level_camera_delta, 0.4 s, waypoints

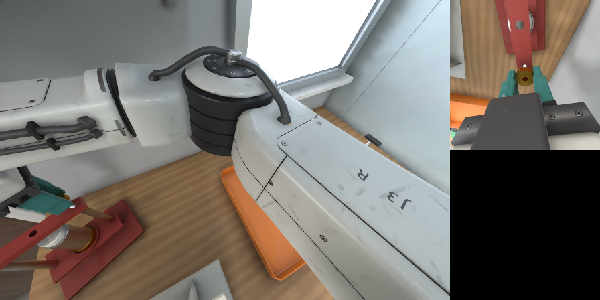R -336 301 92, 0 100 0, -79 0 62, 29. Base. Head -6 54. Camera 551, 0 81 58, 100 0 0

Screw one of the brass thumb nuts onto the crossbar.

R500520500500500500490 B500500500
